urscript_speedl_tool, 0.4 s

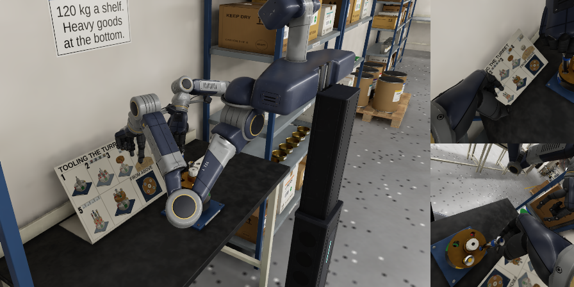R -111 603 1194, 0 100 -1, -10 -1 -100, 10, tips 15 30 124, 15 65 125, 6 44 63, -10 42 56, -22 42 51. L -245 551 1030, 0 100 0, 64 0 -77, 24, tips 15 -19 125, 15 -74 125, 6 -43 74, -10 -40 66, -21 -39 60. Base. Camera 892, 1 44 90, 100 -2 0

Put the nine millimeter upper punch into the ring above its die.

speedl(in_tool([-0.002, -0.003, 0.026, 0.00, 0.00, 0.00]), a=5) # right
rq_move(255) # right
set_thumb([0.000, 0.000, 0.000]) # right
set_index([0.000, 0.000, 0.000]) # right
set_middle([0.000, 0.000, 0.000]) # right
set_ring([0.000, 0.000, 0.000]) # right
set_little([0.000, 0.000, 0.000]) # right
speedl(in_tool([0.000, 0.000, 0.000, 0.00, 0.00, 0.00]), a=5) # left
rq_move(191) # left
set_thumb([0.000, 0.000, 0.000]) # left
set_index([0.000, 0.000, 0.000]) # left
set_middle([0.000, 0.000, 0.000]) # left
set_ring([0.000, 0.000, 0.000]) # left
set_little([0.000, 0.000, 0.000]) # left
set_base([0.000, 0.000, 0.000])
